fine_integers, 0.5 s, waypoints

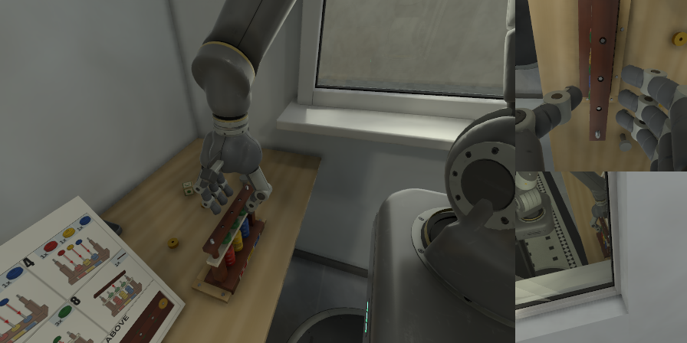R 431 -81 163, 7 1 -100, 100 6 7, 42, tips 0 -35 175, 30 31 178, 0 31 178, -30 31 178. Base. Camera 216 230 511, 36 -72 -59, -91 -42 -5
43113,-8109,16296,21233,22535,801,4181,0,-3454,17517,3034,3080,17761,0,3057,17750,-3034,3089,17776,0,0,0

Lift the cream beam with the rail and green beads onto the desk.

43115,-8105,11198,21207,22515,810,4358,0,-3383,17506,3034,3289,17806,0,3304,17794,-3034,3262,17811,-4,0,-1
